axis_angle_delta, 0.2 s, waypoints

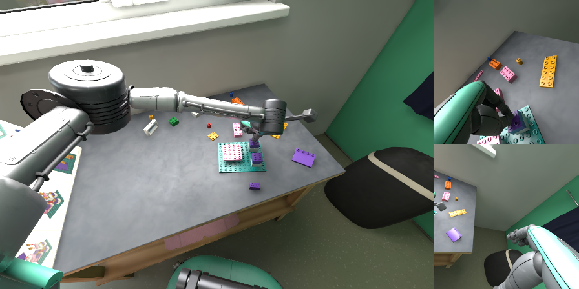R 394 -339 377, 0 0 -100, 100 0 0, 96, tips 15 -12 123, 21 106 124, 4 106 125, -13 107 122, -28 104 102. L 561 -16 63, 1 0 -100, -95 -31 -1, 0, tips 10 -45 123, 17 -50 125, 7 -44 67, -10 -40 60, -21 -40 54. Base. Head 12 40. Camera 173 18 508, 59 16 -79, 20 -98 -4

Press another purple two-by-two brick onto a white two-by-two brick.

right position: 0.1 0.0 0.0
left position: -0.3 0.0 0.2; rotation: 0.30 0.95 -0.10 0.9; gripper: 0.0; thumb: 0.6 0.0 -0.2; index: 0.0 0.1 -0.2; middle: 0.0 0.1 0.5; ring: 0.0 -0.1 0.4; little: 0.0 0.0 0.3
base: 0.0 0.0 0.0
